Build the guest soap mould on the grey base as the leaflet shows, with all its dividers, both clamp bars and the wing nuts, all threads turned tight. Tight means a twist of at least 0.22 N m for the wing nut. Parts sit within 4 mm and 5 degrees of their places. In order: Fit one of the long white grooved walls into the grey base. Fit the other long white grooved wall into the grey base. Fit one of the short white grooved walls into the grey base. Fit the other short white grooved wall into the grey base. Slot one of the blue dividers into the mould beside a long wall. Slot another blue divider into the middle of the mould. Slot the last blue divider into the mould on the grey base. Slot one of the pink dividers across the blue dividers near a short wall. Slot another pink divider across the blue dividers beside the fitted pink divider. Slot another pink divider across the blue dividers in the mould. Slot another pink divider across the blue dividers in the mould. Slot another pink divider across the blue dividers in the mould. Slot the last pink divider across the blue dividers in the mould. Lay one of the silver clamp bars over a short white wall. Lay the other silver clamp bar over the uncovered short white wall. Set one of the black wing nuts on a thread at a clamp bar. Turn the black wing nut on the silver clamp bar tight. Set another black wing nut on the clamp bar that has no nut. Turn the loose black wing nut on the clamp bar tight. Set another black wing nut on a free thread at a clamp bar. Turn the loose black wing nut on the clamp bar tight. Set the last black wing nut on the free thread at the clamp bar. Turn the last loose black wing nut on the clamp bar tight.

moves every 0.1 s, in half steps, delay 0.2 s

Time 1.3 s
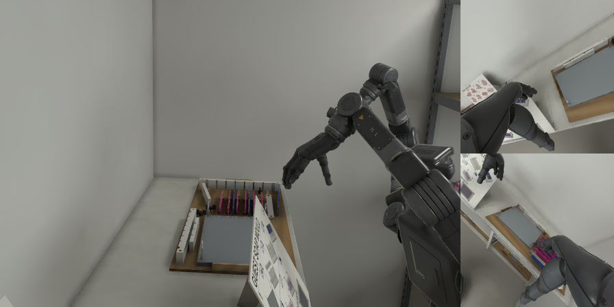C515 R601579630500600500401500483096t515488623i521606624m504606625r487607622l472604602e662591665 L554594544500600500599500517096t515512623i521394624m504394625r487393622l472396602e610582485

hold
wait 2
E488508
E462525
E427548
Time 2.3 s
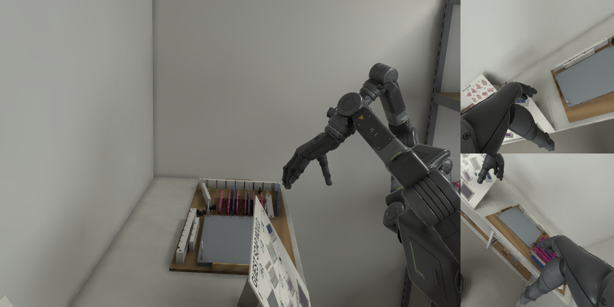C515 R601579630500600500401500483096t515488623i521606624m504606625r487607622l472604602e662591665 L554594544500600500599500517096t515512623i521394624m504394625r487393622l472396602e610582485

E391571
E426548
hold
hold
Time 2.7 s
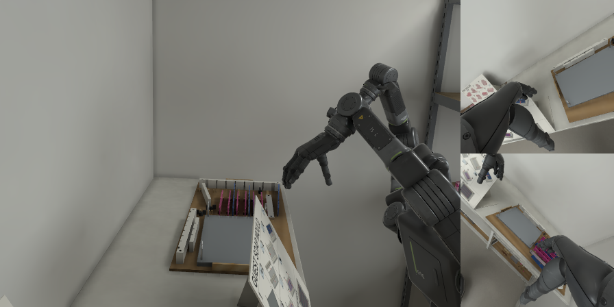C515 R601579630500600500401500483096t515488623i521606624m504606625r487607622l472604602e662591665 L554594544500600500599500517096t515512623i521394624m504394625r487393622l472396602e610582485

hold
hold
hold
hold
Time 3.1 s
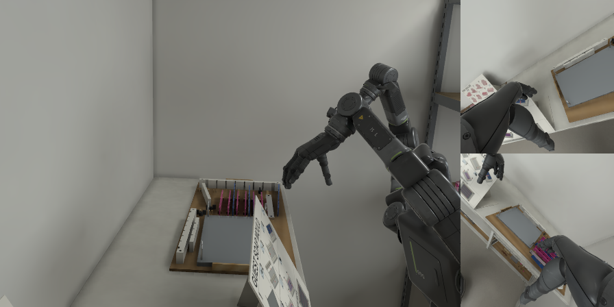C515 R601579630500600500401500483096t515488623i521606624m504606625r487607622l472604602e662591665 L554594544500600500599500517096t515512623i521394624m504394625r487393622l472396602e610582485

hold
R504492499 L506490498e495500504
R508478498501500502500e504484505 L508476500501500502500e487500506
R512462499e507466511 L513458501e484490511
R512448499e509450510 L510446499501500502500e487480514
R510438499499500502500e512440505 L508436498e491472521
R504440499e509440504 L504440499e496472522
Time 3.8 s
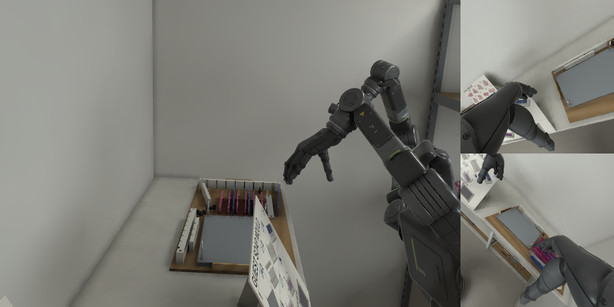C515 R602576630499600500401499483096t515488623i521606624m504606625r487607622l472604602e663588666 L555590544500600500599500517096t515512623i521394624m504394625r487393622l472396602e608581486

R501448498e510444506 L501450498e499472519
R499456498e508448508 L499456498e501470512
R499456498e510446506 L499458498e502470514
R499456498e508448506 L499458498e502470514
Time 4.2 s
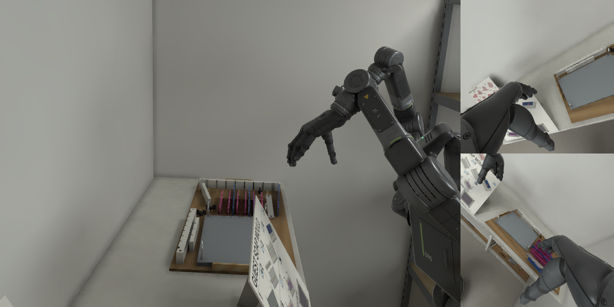C515 R603564630498600499401498483096t515488623i521606624m504606625r487607622l472604602e665576667 L556578544499600500599501517096t515512623i521394624m504394625r487393622l472396602e608575489

R499458496502500499500e507448504 L499460496e502472514
R497458497e505450505 L497460497e500474515
R495458495e504450505 L497462497e498478517
R495466497499500498500e503456510 L495470497e494484516
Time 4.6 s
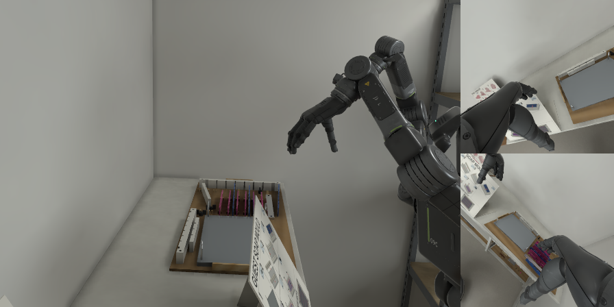C515 R603555630499600500401499483096t515488623i521606624m504606625r487607622l472604602e667563668 L555569544499600500599501517096t515512623i521394624m504394625r487393622l472396602e608568492

R495480495e501470510 L495484497499500498500e491494513
R495494497e498488509 L495498497e492504508
hold
hold
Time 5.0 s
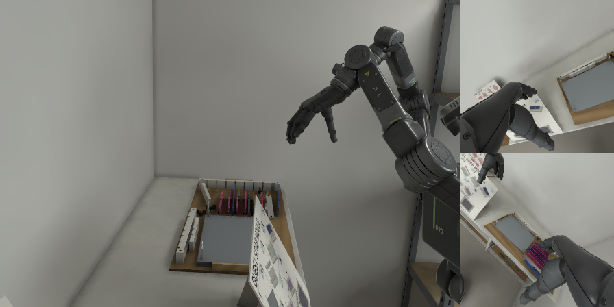C515 R602550630500600500401500483096t515488623i521606624m504606625r487607622l472604602e667557669 L554564544500600500599500517096t515512623i521394624m504394625r487393622l472396602e607566494

hold
hold
hold
B505495500
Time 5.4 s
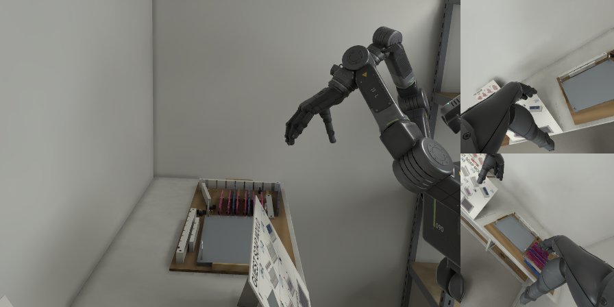C515 R601550630500600500401500483096t515488623i521606624m504606625r487607622l472604602e667556669 L554565544500600500599500517096t515512623i521394624m504394625r487393622l472396602e607567494

B514486500
B524476499
B532468499
B539461499
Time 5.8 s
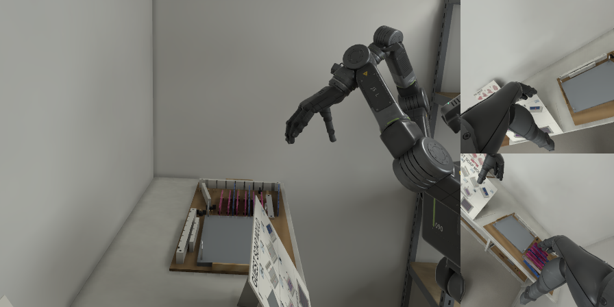C515 R599549631499600500401499483096t515488623i521606624m504606625r487607622l472604602e661557673 L552564546499600500599501517096t515512623i521394624m504394625r487393622l472396602e601567499

B544456499
B546454498
B546454498
B543457499
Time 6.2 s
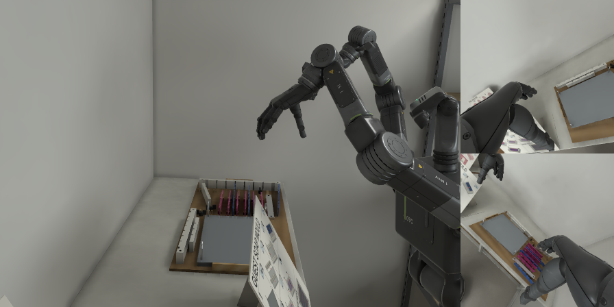C515 R581550644500600500401500483096t515488623i521606624m504606625r487607622l472604602e647557684 L533565558500600500599500517096t515512623i521394624m504394625r487393622l472396602e586567509

R504496493 B538462499
B531469499
B523477499
B513487500
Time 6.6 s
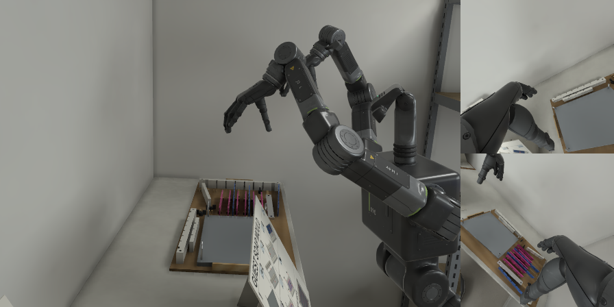C515 R560550660500600500401500484096t515488623i521606624m504606625r487607622l472604602e627556698 L512565574500600500599500516096t515512623i521394624m504394625r487393622l472396602e565567524

hold
hold
hold
hold
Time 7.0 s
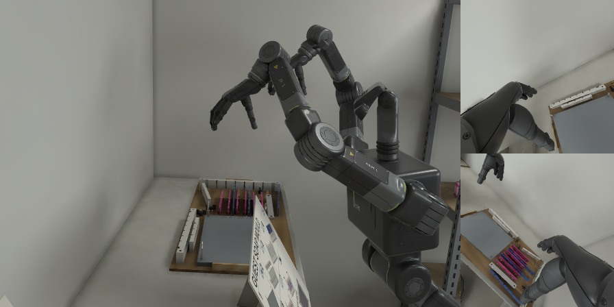C515 R553550665500600500401500484096t515488623i521606624m504606625r487607622l472604602e620556703 L505565580500600500599500516096t515512623i521394624m504394625r487393622l472396602e558567529

hold
hold
hold
hold
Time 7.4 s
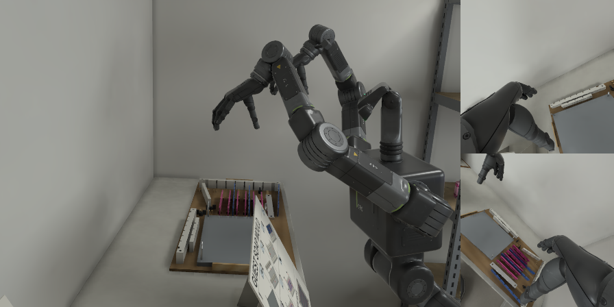C515 R554550664500600500401500484096t515488623i521606624m504606625r487607622l472604602e620556704 L506565579500600500599500516096t515512623i521394624m504394625r487393622l472396602e558567529

hold
hold
hold
hold
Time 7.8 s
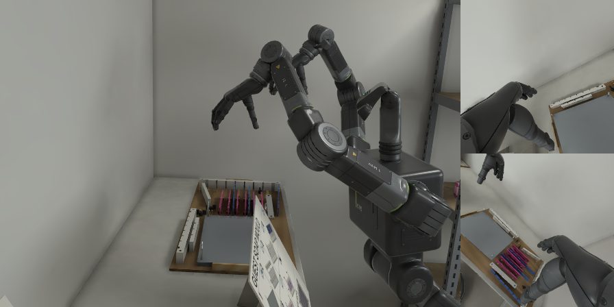C515 R554550664500600500401500484096t515488623i521606624m504606625r487607622l472604602e620556704 L506565579500600500599500516096t515512623i521394624m504394625r487393622l472396602e558567529

Ri501500500r500494501l500499500
Ri502500500m501500500r500467498l502482507
Rm502500500r502439474l505451500
Ri502500500m502500500r502446453l507438474
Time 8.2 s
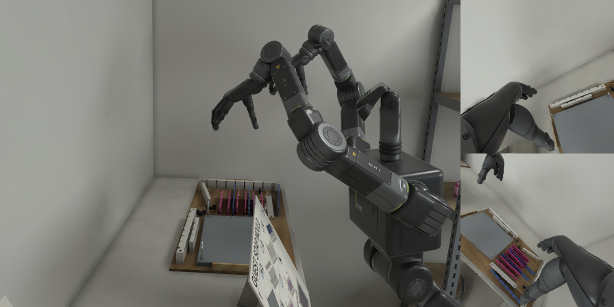C515 R554550665500600500401500484096t515488623i522605624m504606625r487602622l472603603e620556704 L505565579500600500599500516096t515512623i521394624m504394625r487393622l472396602e558567529

Rr504471452l505458454
Rr502493474l503487462
Rr500499492l501500483
Rr500501495l501500494
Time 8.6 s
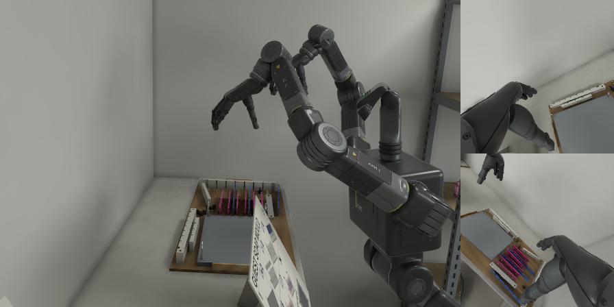C515 R554550665500600500401500484096t515488623i524605624m506606625r490541578l478539580e620556704 L505565579500600500599500516096t515512623i521394624m504394625r487393622l472396602e558567529

Rt500505501i500492501m500495500l500500496 L513498488502504499500
Rt500510501i500486501m500489500 L539498470504514501500e505504438
Rt500511501i500486500m500488500r500500499l500500499 L568500447509522502500e515502394
Rt500513500i500489500m500488500 L589502431511530501500e531502367
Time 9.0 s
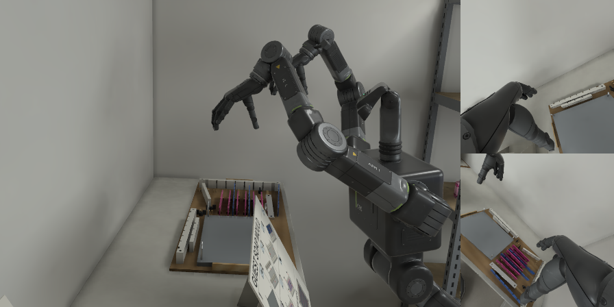C515 R554550665500600500401500484096t515489623i524603625m506605625r490540567l479539561e620556704 L506565579500600500599500515096t515512623i521394624m504394625r487393622l472396602e558567529

Rt500512500i500488500m500488500 L599506424513532501500e546502362
Rt500512500i500487500m500488500 L603508423514534498500e562502362
Rt500513500i500488500m500488500 L601514425513534496500e576506366
Rt500511500i500488500m500488500 L602516427513536496500e585512374
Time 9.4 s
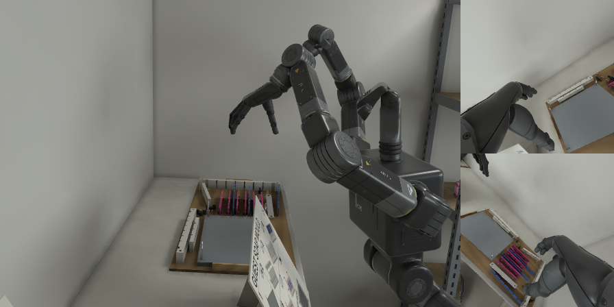C515 R554550664500600500401500484063t515507624i524583625m506587625r490540566l479539560e620557704 L523566565499600508600501495096t515512623i521394624m504394625r487393622l472396602e565568498

Rt500510500i500495500m500488500 L602522427513536496500e582530385
Rt500509500i500496500m500495500 L600526428513534494500
Rt500503500m500495500 L596532427513534494500
Rt500503500 L592538428511536495500
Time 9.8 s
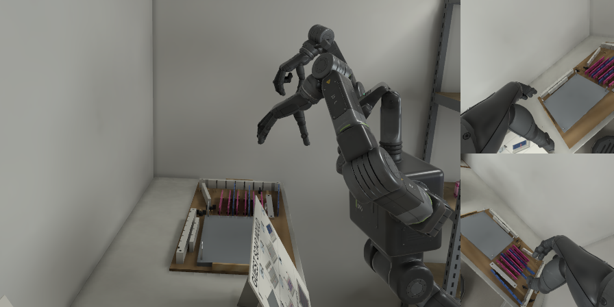C515 R554550665500600500401500484038t515519624i524571625m506573625r490540566l479539560e620557704 L540569553503599515597501475096t515512623i521394624m504394625r487393622l472396602e577570479

Rt500505499i499496499m500495499r500500499l500500499 L589544431510536493500
Rt500501500i500499500m500499500r500500499l501500500 L589552433510536493500
Rt500501500m500501500r499500500 L586560436510534493500
Rt500499500i500502500r500500501 L581568440510534491500
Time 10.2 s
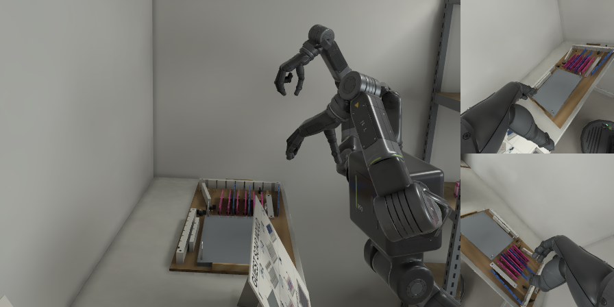C515 R554550664500600500401500484029t515525624i524568625m506568625r490540566l479539559e620557704 L559576539510597521588501453096t515512623i521394624m504394625r487393622l472396602e589585463

Ri500501500 L573576444510534491500
L566586448510536491500
L558594454509536489500
L550602463509536489500
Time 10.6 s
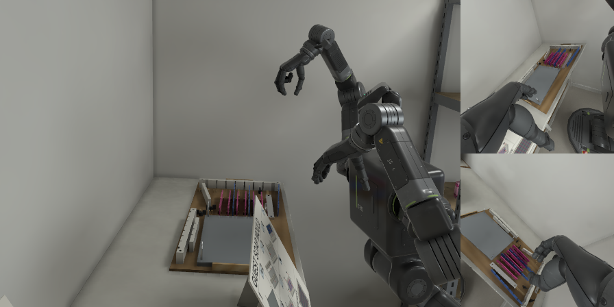C515 R554550664500600500401500484029t515525624i524569625m506569625r490540566l479539560e620557704 L575590527520595524575500434096t515512623i521394624m504394625r487393622l472396602e608600452

L541608470507534490500
L534614474507534490500
L524614481505534488500
L515614485505534488500
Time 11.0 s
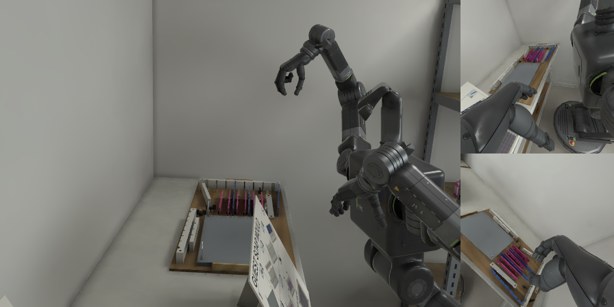C515 R554550664500600500401500484029t515525624i524569625m506569625r490540566l479539560e620557704 L587612518534591523555500417096t515512623i521394624m504394625r487393622l472396602e641605450

L506606492504530491500
L503592495504524493500
L499564498503518495500
L500530500
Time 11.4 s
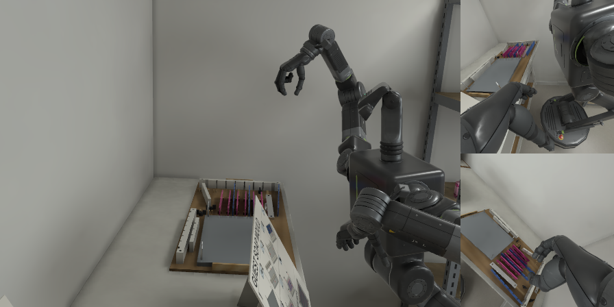C515 R554550664500600500401500484029t515525624i524569625m506569625r490540566l479539560e620557704 L590632516544588518538500408096t515512623i521394624m504394625r487393622l472396602e643604450

L498508501
hold
hold
hold
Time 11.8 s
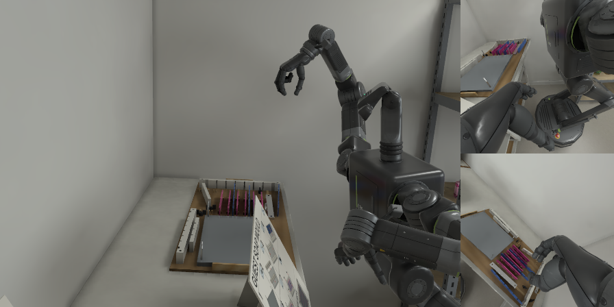C515 R554550664500600500401500484029t515525624i524569625m506569625r490540566l479539560e620557704 L591640515548586516530500405096t515512623i521394624m504394625r487393622l472396602e640606449

hold
R496500499 L496498499
R494498500
L496498499
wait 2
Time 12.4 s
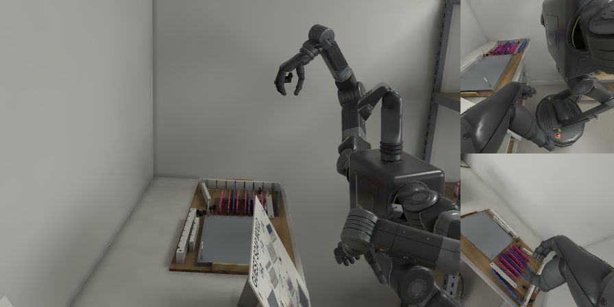C515 R554550664500600500401500484029t515525624i524569625m506569625r490540566l479539560e620556704 L590640515547587515531500405096t515512623i521394624m504394625r487393622l472396602e640606449

hold
R498500501
R496504507498502501500
R490510517496506499500
R487518533493510498500
R482526545489514497500
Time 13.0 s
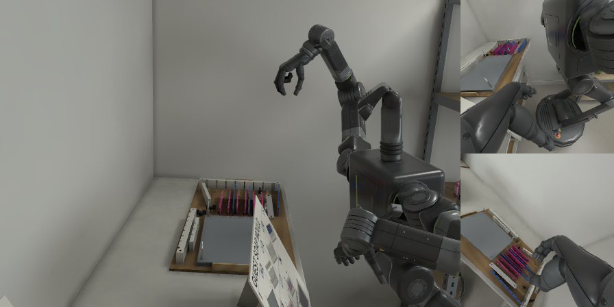C515 R554550665499600499401499485029t515525624i524569625m506569625r490540566l479539560e620557704 L590640515547587516531500405096t515512623i521394624m504394625r487393622l472396602e640606449

R475538557486518496500e500542529
R471548565484522496500e499550532
R464562571481524493500e496560537
R460574570479524491500e486570539
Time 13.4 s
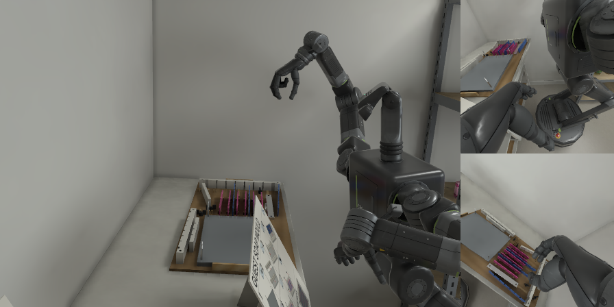C515 R550557676501599490400501497029t515525624i524569625m506569625r490540566l479539560e619565710 L590640515547587516531500405096t515512623i521394624m504394625r487393622l472396602e640606449

R452588564478524490500e477576538
R444600553480524489500
R436610539482522487500
R431616520483518484500
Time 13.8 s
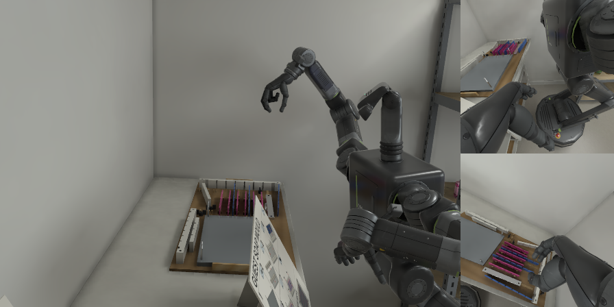C515 R543572687504597476401506511029t515525624i524569625m506569625r490540566l479539560e617576716 L590640515547587516531500405096t515512623i521394624m504394625r487393622l472396602e640606449

R426620496487514483500e436584516
R421620472491510484500e423582507
R421616448496506485500e415576499
R420608425499502488500e409570486
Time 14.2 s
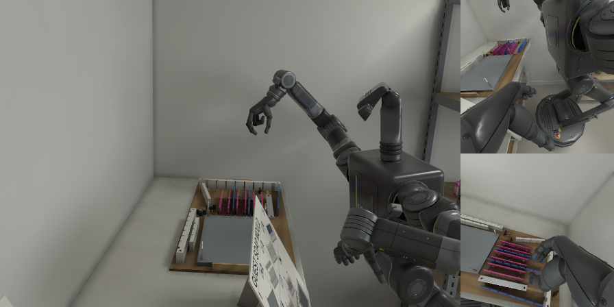C515 R530595690510593464404518521029t515525624i524569625m506569625r490540566l479539560e607594721 L590640515547587515531500405096t515512623i521394624m504394625r487393622l472396602e640606449

R425594405504498491500e400562478
R431582391507494496500e399546468
R438566378512490499500e402528461
R447554372515488502500e401516453
